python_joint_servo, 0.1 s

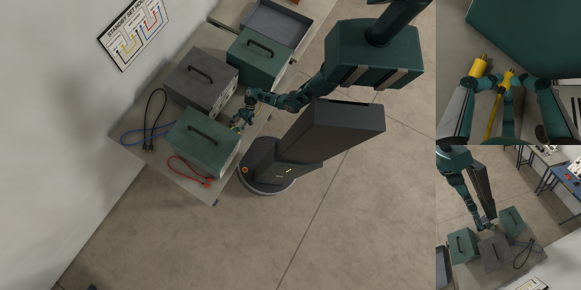R joints -60 5 62 39 -95 -33, 63 342 849, -55 63 -56, 49 78 39, 17, tips 0 -19 151, 10 6 148, -17 10 152. Torso joints 841. Base. Camera -433 332 2102, 28 6 -96, 13 -99 -3
arm.servo_j([-1.053, 0.085, 1.086, 0.684, -1.659, -0.581])
arm.gripper.move(0.017)
arm.move_thumb(0.000, -0.019, 0.151)
arm.move_index(0.010, 0.006, 0.148)
arm.move_middle(-0.017, 0.010, 0.152)
torso.move(0.841)
base.move(0.000, 0.000, 0.000)

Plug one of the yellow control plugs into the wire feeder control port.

arm.servo_j([-1.028, 0.010, 1.187, 0.800, -1.617, -0.471])
arm.gripper.move(0.001)
arm.move_thumb(0.000, -0.010, 0.147)
arm.move_index(0.010, 0.005, 0.148)
arm.move_middle(-0.006, 0.002, 0.146)
base.move(0.000, 0.000, -0.001)
